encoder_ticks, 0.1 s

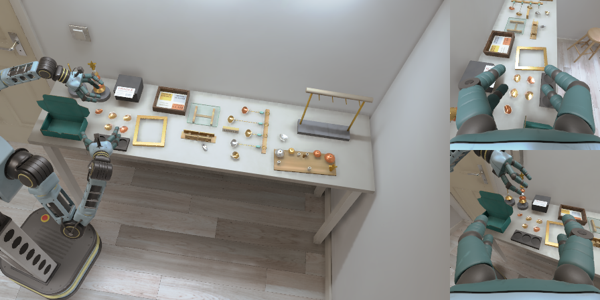R joints -16 23 69 144 -76 93 -116, 332 -331 272, 76 56 -34, 59 -81 0, 112, tips 19 -66 131, 19 66 131, -19 66 131, -19 -66 131. L joints 76 6 -63 82 69 -61 93, 536 -177 247, 31 -72 -62, -92 -40 0, 60, tips 19 38 131, 19 -38 131, -19 -38 131, -19 38 131. Torso joints 692. Base. Camera -330 -1054 1608, 51 16 -85, 39 -92 6
1870,2310,2829,3683,1183,3101,733,112,19,-66,131,19,66,131,-19,66,131,-19,-66,131,2913,2114,1333,2986,2830,1353,3105,60,19,38,131,19,-38,131,-19,-38,131,-19,38,131,692,0,0,2048

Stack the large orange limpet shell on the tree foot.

1870,2309,2830,3681,1184,3102,732,112,19,-66,131,19,66,131,-19,66,131,-19,-66,131,2913,2113,1332,2985,2829,1354,3107,60,19,38,131,19,-38,131,-19,-38,131,-19,38,131,692,0,-2,2048
